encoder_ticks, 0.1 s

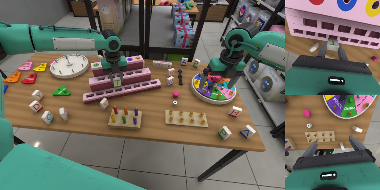R joints 95 32 -92 92 -86 91 -139, 627 -139 984, 0 0 -100, 32 -95 0, 110. L joints 103 51 -114 99 96 -77 79, 601 314 917, -1 2 -100, 55 -83 -2, 37. Torso joints 603. Base. Camera 132 24 1392, 64 21 -74, 31 -95 0
3127,2416,1001,3095,1068,3079,465,110,3225,2634,755,3175,3138,1177,2944,37,603,0,0,2048

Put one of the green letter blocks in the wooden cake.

3127,2416,1002,3095,1068,3079,465,110,3208,2630,755,3168,3127,1194,2947,28,603,0,0,2048
